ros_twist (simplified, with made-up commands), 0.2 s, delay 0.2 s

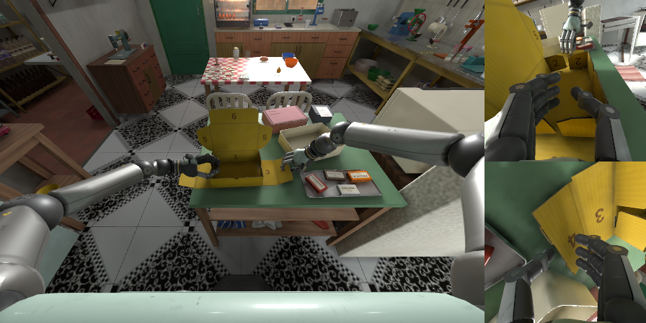R 641 -234 38, 25 36 -90, 26 87 42, 33, tips 0 -26 145, 23 24 146, 0 24 147, -23 24 147. L 604 118 86, 18 -96 -20, -96 -12 -26, 16, tips 0 18 145, 23 -16 146, 0 -16 147, -23 -15 146. Base. Head 0 49. Camera 132 -1 661, 66 0 -75, 0 -100 0

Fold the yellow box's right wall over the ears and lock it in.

right_twist: {linear: {x: -0.003, y: 0.025, z: -0.007}, angular: {x: 0.05, y: 0.00, z: 0.13}}
right_gripper: {position: 0.027}
right_thumb: {thumb_x: 0.000, thumb_y: 0.022, thumb_z: 0.001}
right_index: {index_x: 0.000, index_y: -0.016, index_z: 0.000}
right_middle: {middle_x: 0.000, middle_y: -0.020, middle_z: 0.000}
right_ring: {ring_x: 0.000, ring_y: -0.026, ring_z: 0.000}
left_twist: {linear: {x: 0.003, y: 0.001, z: 0.000}, angular: {x: 0.00, y: 0.06, z: 0.02}}
left_gripper: {position: 0.017}
left_thumb: {thumb_x: 0.000, thumb_y: 0.000, thumb_z: 0.000}
left_index: {index_x: 0.000, index_y: 0.000, index_z: 0.000}
left_middle: {middle_x: 0.000, middle_y: 0.000, middle_z: 0.000}
left_ring: {ring_x: 0.000, ring_y: 0.000, ring_z: 0.000}
cmd_vel: {linear: {x: 0.000, y: 0.000}, angular: {z: 0.00}}
head: {pan: 0.00, tilt: 0.00}
